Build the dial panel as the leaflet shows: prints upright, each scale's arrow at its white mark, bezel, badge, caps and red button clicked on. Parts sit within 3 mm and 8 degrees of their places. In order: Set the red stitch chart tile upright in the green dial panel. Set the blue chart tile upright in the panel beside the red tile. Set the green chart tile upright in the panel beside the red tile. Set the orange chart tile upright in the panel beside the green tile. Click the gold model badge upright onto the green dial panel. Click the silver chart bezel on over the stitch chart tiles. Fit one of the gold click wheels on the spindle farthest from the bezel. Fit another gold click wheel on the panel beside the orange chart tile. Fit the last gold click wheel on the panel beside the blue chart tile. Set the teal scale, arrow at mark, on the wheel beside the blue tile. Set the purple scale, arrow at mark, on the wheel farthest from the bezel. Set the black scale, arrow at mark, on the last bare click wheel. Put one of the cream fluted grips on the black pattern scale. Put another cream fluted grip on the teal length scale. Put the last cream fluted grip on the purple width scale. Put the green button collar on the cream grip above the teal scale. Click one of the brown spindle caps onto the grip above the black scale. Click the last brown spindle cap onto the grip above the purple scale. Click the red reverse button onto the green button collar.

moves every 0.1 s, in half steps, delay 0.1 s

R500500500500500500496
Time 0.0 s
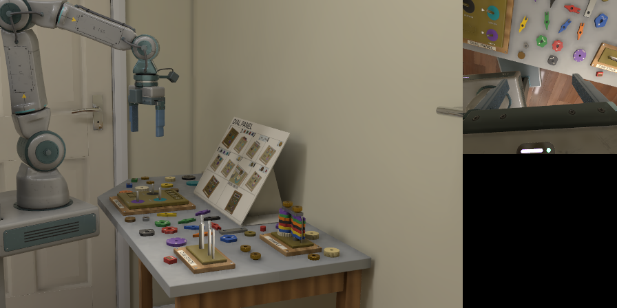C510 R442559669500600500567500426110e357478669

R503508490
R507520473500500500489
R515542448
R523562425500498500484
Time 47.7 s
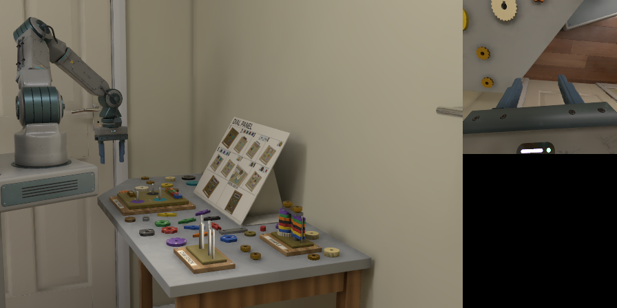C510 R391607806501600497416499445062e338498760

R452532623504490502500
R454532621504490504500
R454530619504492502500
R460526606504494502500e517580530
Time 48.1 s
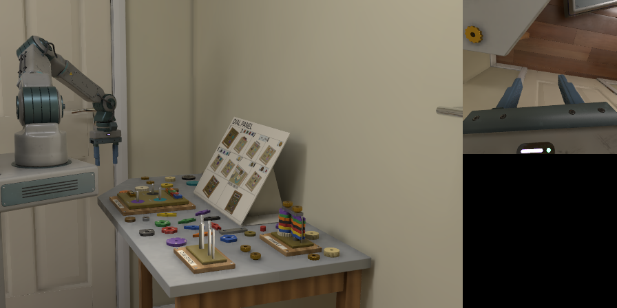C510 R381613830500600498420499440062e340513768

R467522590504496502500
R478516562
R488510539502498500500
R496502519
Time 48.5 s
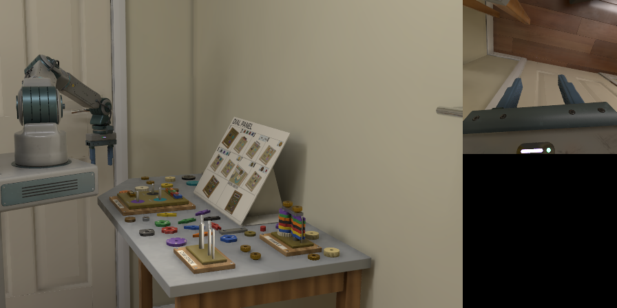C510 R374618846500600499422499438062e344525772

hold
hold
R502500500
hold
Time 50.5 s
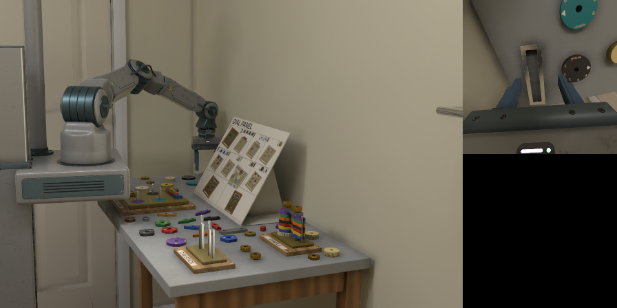C510 R477618835500600500402500478062e417526780

hold
hold
hold
hold
R504506500 B500500500
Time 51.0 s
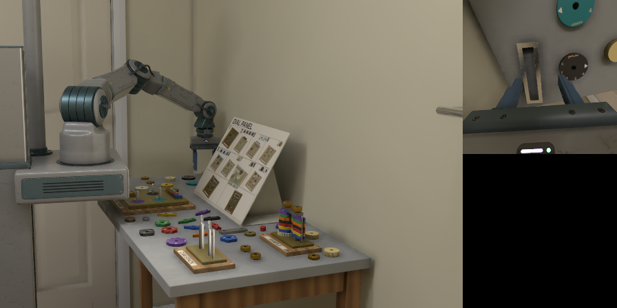C510 R477618835500600500402500478062e417526780

R508512501
R512516503500502500500
R512516503
R506516501
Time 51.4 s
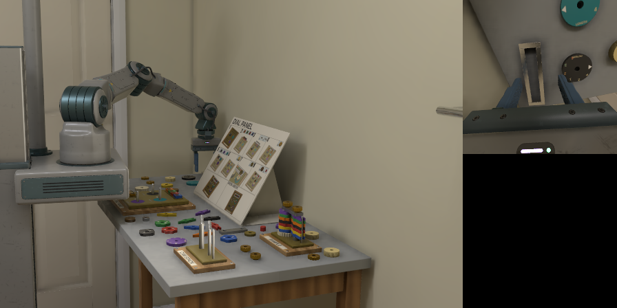C510 R479620835500600500402500479062e419529780

R502518500
R500518500
R500514500
R500508500
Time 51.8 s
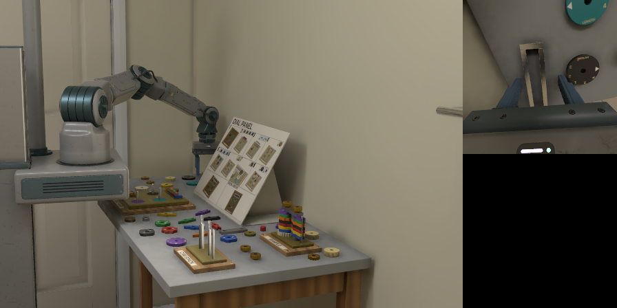C510 R479624836500600500402500479062e420531780

hold
hold
R500500498500500500460
R500500498500500500460
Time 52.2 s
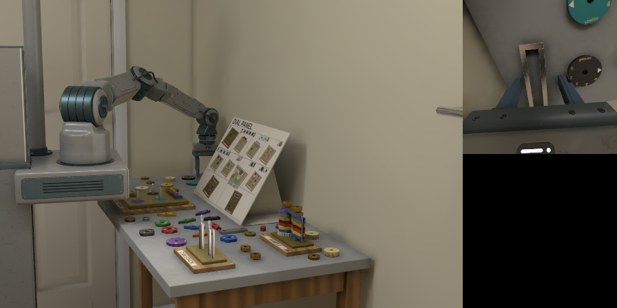C510 R479624836500600500402500479062e420531780

R500500500500500500460
R500500500500500500490
R500500500500500500490
R500500500500500500490
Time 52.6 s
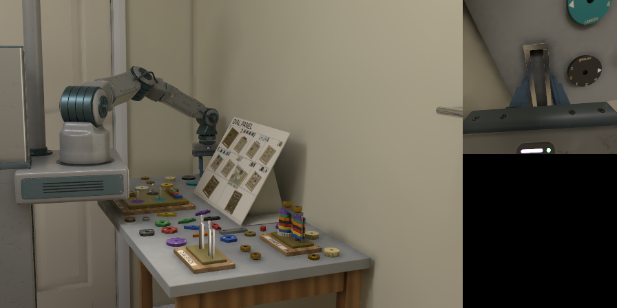C510 R479625836500600500402500479034e420531780

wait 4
R500478496
R495456488
R478440458500498500500
R460444420500496500500
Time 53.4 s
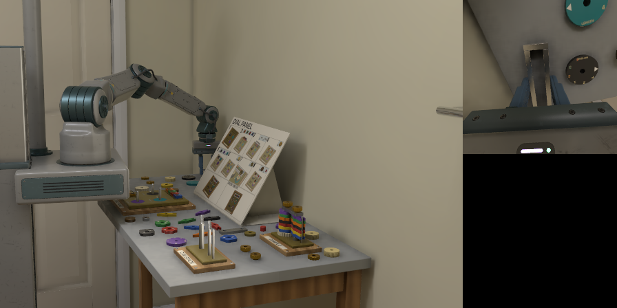C510 R478619834500600500402500479034e417524780

R445458393500496500500e424390483
R440474381498494500500e431402477
R442488377498494500500e445414471
R444492377498492500500e460418466
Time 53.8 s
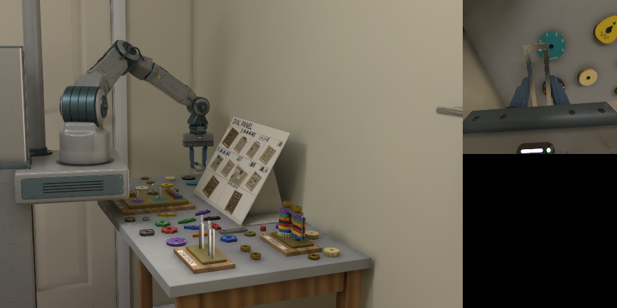C510 R468612813500600500403500475034e403503775

R451494372498492500500e474424462
R457492370498492500500e488428459
R467494367498492500500e502432458
R473492366498492502500e516436454
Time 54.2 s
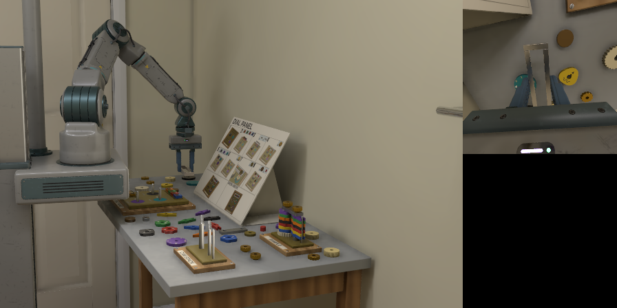C510 R459611788500600500404500470034e400488767

R481494365498492502500e529442451
R487494367500492500500e541446448
R493494366500494500500e549450447
R495494370498494500500
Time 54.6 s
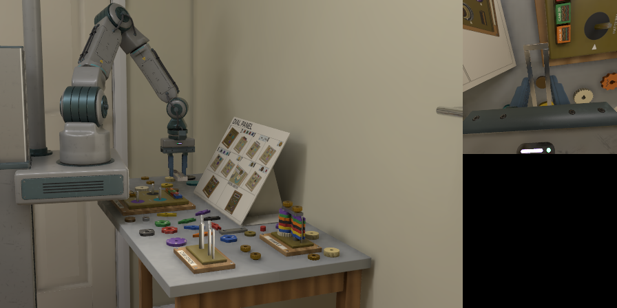C510 R455609762500600501406500465034e408476757

R497504384
R497512406498496500500
R498520438
R499522468500498500500
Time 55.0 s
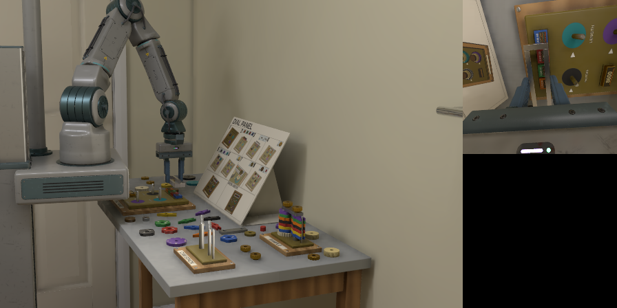C510 R455611740500600500407500462034e420472748

R499516490
hold
hold
hold
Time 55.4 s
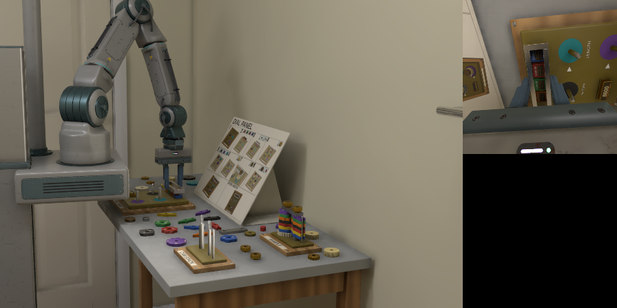C510 R455613738500600500408500462034e423473748

R502504500498502504500
R502508500495502507500
R502512502493502509500
R500512504495500509500
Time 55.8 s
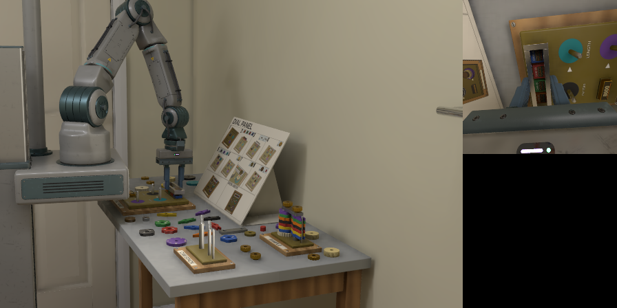C510 R455615738496600497407495463034e423476752

R500512502
R500512500498500502500
R500508500
R500504500
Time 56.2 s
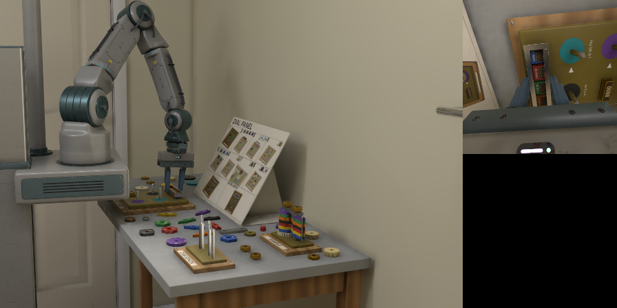C510 R455617738494600495407493463034e424479754

R500502496
R497502492
R497504494504500498500
R498504496505500493500
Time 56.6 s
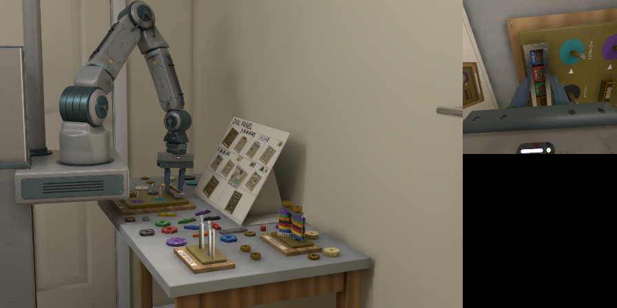C510 R455617738495600497407494463034e425478753

R500506498505500493500
R500506502505500493500
hold
hold
